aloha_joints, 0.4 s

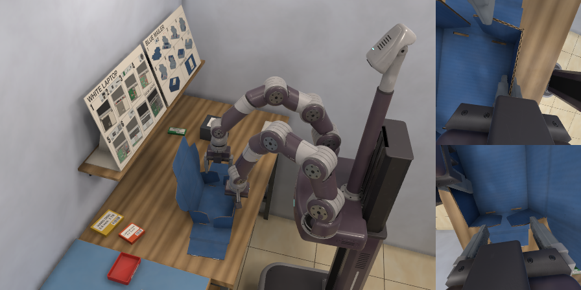R joints -11 32 20 87 1 43 -83, 475 -109 891, -4 0 -100, 100 5 -4, 91. L joints -23 19 46 93 56 22 -117, 379 -21 828, 1 -34 -94, -100 -5 0, 7. Torso joints 669. Base. Camera 259 1304 2174, 12 -77 -62, -98 -19 4
[-0.397, 0.339, 0.809, 1.616, 0.973, 0.387, -2.039, 0.08, -0.187, 0.559, 0.354, 1.522, 0.010, 0.747, -1.443, 0.96, 0.669, 0.000, 0.000, 0.000]

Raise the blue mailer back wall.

[-0.396, 0.352, 0.821, 1.600, 0.991, 0.380, -2.043, 0.00, -0.197, 0.503, 0.415, 1.617, -0.004, 0.618, -1.423, 0.96, 0.668, 0.000, 0.000, 0.000]
